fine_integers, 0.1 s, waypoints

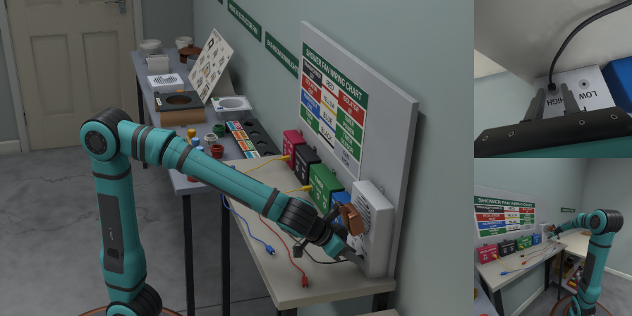R 658 -244 51, 75 7 -66, -9 100 0, 32. Camera 137 -1502 1019, 14 88 -46, 99 -16 0
65802,-24411,5105,-1041,22889,520,3160

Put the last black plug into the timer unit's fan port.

65429,-24163,5305,-1422,22797,710,3160
